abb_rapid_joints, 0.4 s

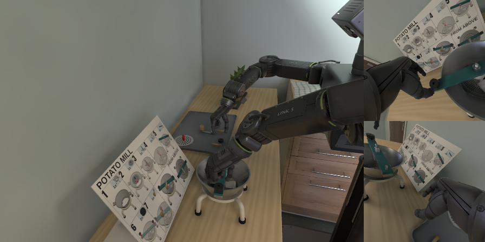R joints 89 39 -96 108 77 -42 44, 500 -7 975, -17 28 -95, 81 59 2, 23, tips 12 15 105, 13 64 105, 6 36 62, -8 34 55, -18 33 50. L joints -9 129 -3 133 65 -43 89, 437 338 1028, 0 0 -100, -95 -31 0, 22, tips 13 -15 104, 13 -64 105, 5 -36 62, -8 -34 56, -17 -33 50. Torso joints 719. Base. Camera 340 841 1498, 33 -82 -47, -94 -33 -7
T_ROB_R: MoveAbsJ [88.8,39.4,-96.2,108.2,76.6,-42.3,44.1], vmax, fine, tool0;
T_ROB_R: g_MoveTo 22.6;
T_ROB_R: Set_thumb [12.4,14.8,104.6];
T_ROB_R: Set_index [13.1,63.9,105.4];
T_ROB_R: Set_middle [5.5,36.1,61.9];
T_ROB_R: Set_ring [-8.4,33.6,55.1];
T_ROB_R: Set_little [-18.1,33.1,49.8];
T_ROB_L: MoveAbsJ [-9.2,129.3,-3.4,133.3,65.0,-42.5,88.7], vmax, fine, tool0;
T_ROB_L: g_MoveTo 22.2;
T_ROB_L: Set_thumb [12.9,-15.2,104.3];
T_ROB_L: Set_index [12.8,-63.7,105.1];
T_ROB_L: Set_middle [5.3,-36.4,62.4];
T_ROB_L: Set_ring [-8.3,-33.6,55.7];
T_ROB_L: Set_little [-17.4,-32.8,50.2];
Set_torso [718.5];
Set_base [0.0,0.0,0.0];

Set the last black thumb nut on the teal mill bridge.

T_ROB_R: MoveAbsJ [87.3,51.2,-102.5,107.1,75.1,-39.8,19.0], vmax, fine, tool0;
T_ROB_R: Set_thumb [12.3,14.9,104.6];
T_ROB_R: Set_index [13.3,63.2,105.5];
T_ROB_R: Set_middle [5.5,36.1,62.0];
T_ROB_R: Set_little [-17.9,33.1,49.9];
T_ROB_L: MoveAbsJ [-9.4,129.2,-3.3,133.3,64.7,-42.6,88.9], vmax, fine, tool0;
T_ROB_L: g_MoveTo 22.5;
T_ROB_L: Set_thumb [12.8,-15.3,104.2];
T_ROB_L: Set_index [12.7,-63.8,105.1];
T_ROB_L: Set_middle [5.3,-36.4,61.7];
T_ROB_L: Set_ring [-7.7,-33.6,55.3];
T_ROB_L: Set_little [-17.8,-32.9,50.1];
Set_torso [719.7];
Set_base [-0.1,-0.1,0.0];
